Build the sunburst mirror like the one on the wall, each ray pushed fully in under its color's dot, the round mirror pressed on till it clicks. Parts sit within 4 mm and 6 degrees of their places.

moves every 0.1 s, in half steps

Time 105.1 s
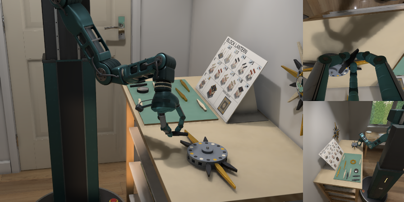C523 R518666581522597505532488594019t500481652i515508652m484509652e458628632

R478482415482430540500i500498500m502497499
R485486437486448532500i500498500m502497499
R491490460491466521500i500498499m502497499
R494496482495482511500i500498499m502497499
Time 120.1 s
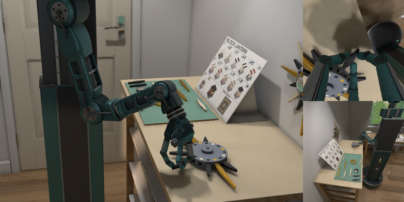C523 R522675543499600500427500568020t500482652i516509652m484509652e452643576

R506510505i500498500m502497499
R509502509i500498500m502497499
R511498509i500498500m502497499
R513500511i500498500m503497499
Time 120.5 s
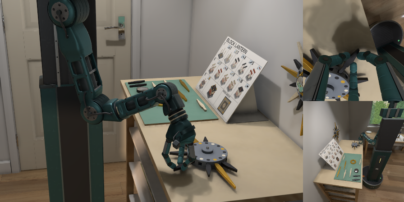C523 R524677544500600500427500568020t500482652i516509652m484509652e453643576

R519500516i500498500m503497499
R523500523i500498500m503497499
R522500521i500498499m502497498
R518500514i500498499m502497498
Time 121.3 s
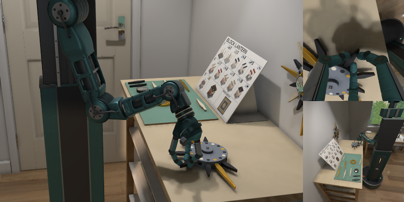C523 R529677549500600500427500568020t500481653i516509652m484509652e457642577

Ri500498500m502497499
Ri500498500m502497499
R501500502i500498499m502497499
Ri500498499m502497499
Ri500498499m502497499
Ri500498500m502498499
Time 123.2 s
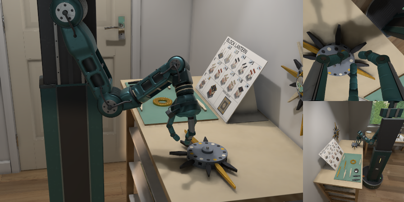C523 R528663566501600500465500594028t500477653i519511652m480511652e465639583

hold
hold
hold
hold
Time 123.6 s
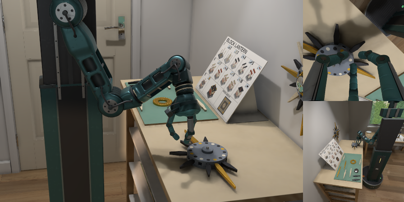C523 R528663566500600501467499594028t500477653i519511652m480511652e465639583

B496500500
B489500500
B479500500
R499498506 B469500499
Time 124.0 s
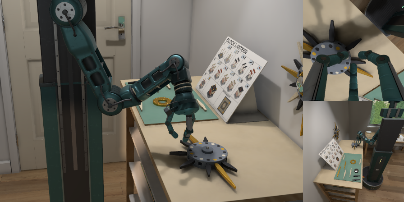C523 R527663572500600501466499594028t500477653i519511652m480511652e464639588

B460500499
B453500499
B446500499
B440500499
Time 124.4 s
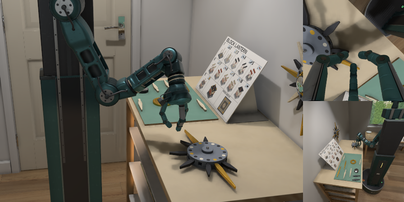C523 R522663593500600501467499594028t500477653i519511652m480511652e460639607

B436500499
B433500499
B432500499
B431500499
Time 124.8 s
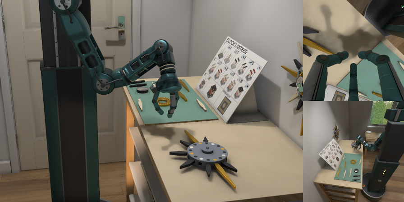C523 R515663622500600501467499594028t500477653i519511652m480511652e454639635

B432500499
B434500499
B438500500
B443500500
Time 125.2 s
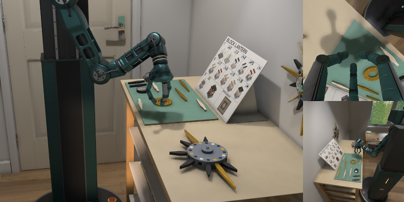C523 R509663649500600501467500594028t500477653i519511652m480511652e447639663

B449500499
B456500499
B464500500
B473500500
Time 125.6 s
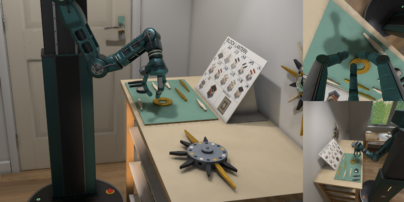C523 R505663667500600500467500594028t500477653i519511652m480511652e443639682

R499500496500500500500 B483500500
B492500500
R502502496
R502502496 B500500500
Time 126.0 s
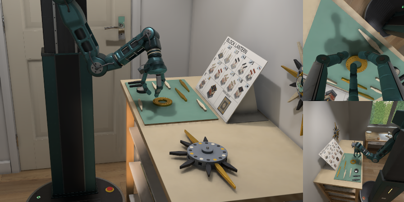C523 R504663669500600500467500594028t500477653i519511652m480511652e442639687

B499500500
B497500500
B495500501
B494500500
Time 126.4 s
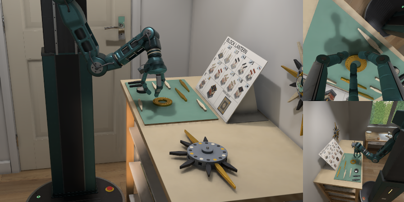C523 R504663671500600500467500594028t500477653i519511652m480511652e441639688

B494500500
B494500500
B493500500
B492500500
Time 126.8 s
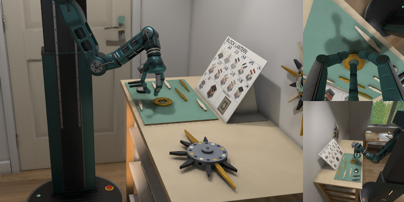C523 R503663673500600500467500594028t500477653i519511652m480511652e441639690

B492500500
B491500500
B490500500
B490500500
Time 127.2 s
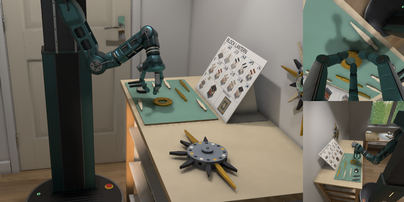C523 R503663678500600500467500594028t500477653i519511652m480511652e440639694

B490500500
B490500500
B489500500
B489500499
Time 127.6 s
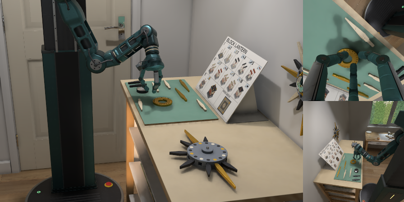C523 R502663682500600500467500594028t500477653i519511652m480511652e439639699

B489500499
B489500500
B489500500
B490500500
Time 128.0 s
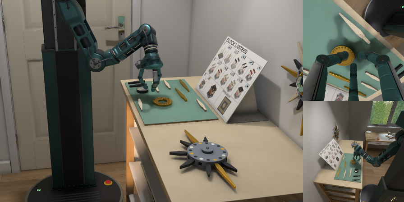C523 R500663686500600500467500594028t500477653i519511652m480511652e438639703

B490500500
B491500500
B491500500
B491500500
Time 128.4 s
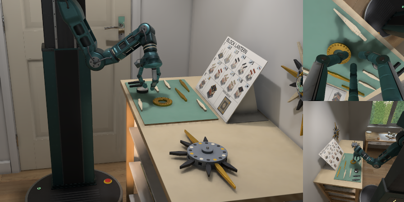C523 R500663690500600500467500594028t500477653i519511652m480511652e437639707

B492500500
B493500500
B493500500
B494500500
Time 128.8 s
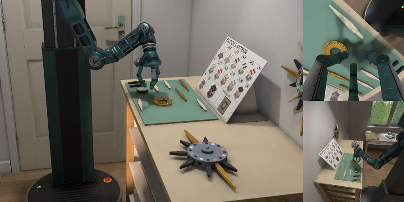C523 R499663693500600500467500594028t500477653i519511652m480511652e436639710

B495500500
B496500500
B497500500
B498500500
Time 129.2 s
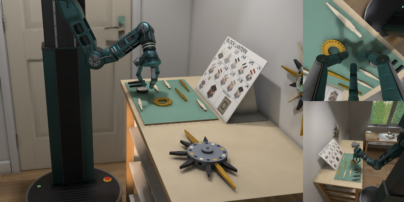C523 R499663695500600500467500594028t500477653i519511652m480511652e436639712

hold
hold
hold
hold
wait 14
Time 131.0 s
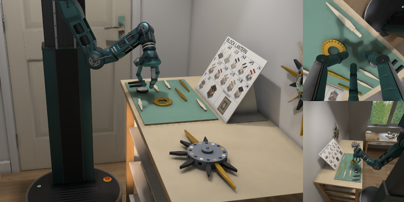C523 R499663695500600500467500594028t500477653i519511652m480511652e436639712

R503504505504510495500
R509510513509524489500
R516518523516542478500
R522522531521558470500
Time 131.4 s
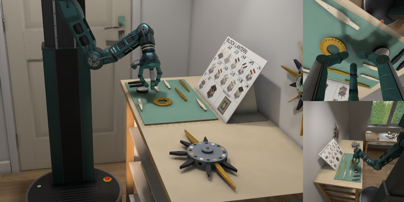C523 R502666699513599507489494599028t500477653i519511652m480511652e435639713

R526524536524566465500
R529522541529570462500
R529516541531572461500
R528510539533570460500
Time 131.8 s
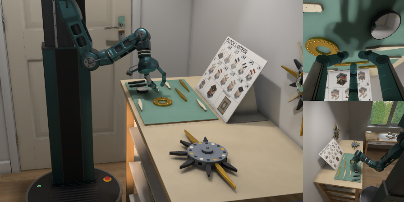C523 R509670708545588512535470589028t500477653i519511652m480511652e430641714

R525506539535568463500
R521500539537566466500
R516498540541568471500
R514496540543570474500
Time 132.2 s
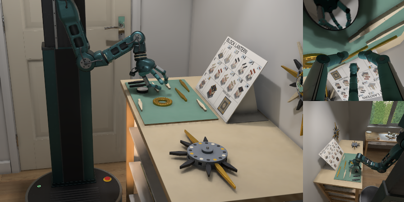C523 R514669716570572505560438551028t500477653i519511652m480511652e424643715

R507496537543568481500
R500496537544568486500
R492498537546570492500
R487498537546570496500
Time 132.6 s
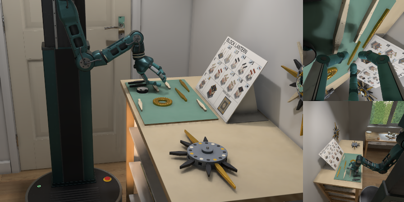C523 R513669724575566489565425494028t500477653i519511652m480511652e422643717

R480500537544572503500
R472500537545572507500
R468500535541572510500
R466500534541574513500
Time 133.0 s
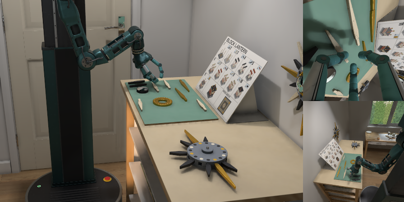C523 R507669732561575474550438439028t500477653i519511652m480511652e423643719

R462498537544578513500
R461496535544580513500
R461492535543582516500
R461490538543584516500
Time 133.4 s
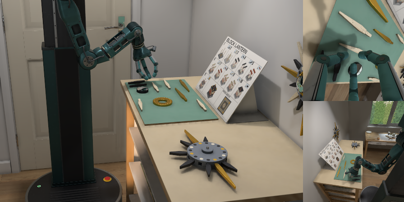C523 R498668740535589472507468406028t500477653i519511652m480511652e424642720

R462486540544586517500
R461484538544586520500
R462482537542580521500
R466482534538572519500
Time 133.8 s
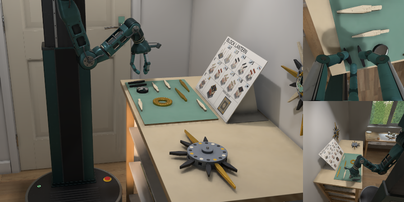C523 R489665749508599489452494413028t500477653i519511652m480511652e424642721

R475486527529556516500
R484492519518536512500
R491496509509518506500
hold
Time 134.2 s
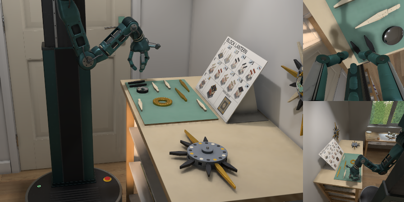C523 R486663753500600500433500426028t500477653i519511652m480511652e423643721

hold
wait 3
R499502498
hold
hold
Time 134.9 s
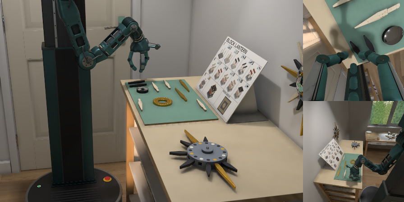C523 R486663752500600500433500426028t500477653i519511652m480511652e423643720

hold
R500516500
R500536500
R500558500
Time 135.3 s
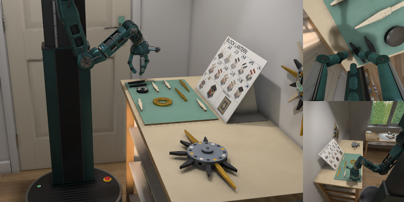C523 R486668752500600500433500426028t500477653i519511652m480511652e421643720

R502568499
R500556500
R500534500
R500514500
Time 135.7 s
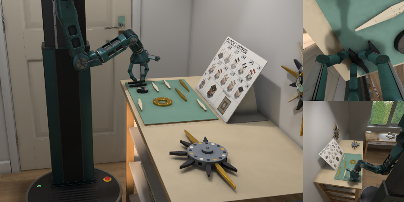C523 R486678752500600500433500426028t500478652i519511652m480511652e417644718

hold
Rt500499500
Rt500503500i498499500m502499500
Rt500505500i496498500m504498500
hold
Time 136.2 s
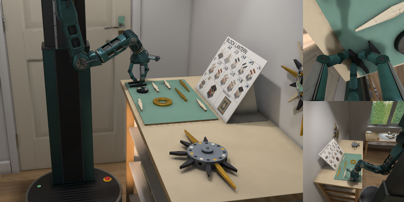C523 R486678752501600500433501426025t500480652i518510652m482510652e416644718

Rt500505500i496498500m504498500
Rt500505500i501500500m499500500
Rt500501499i498499499m501499499
Rt500501499i496498498m504498498
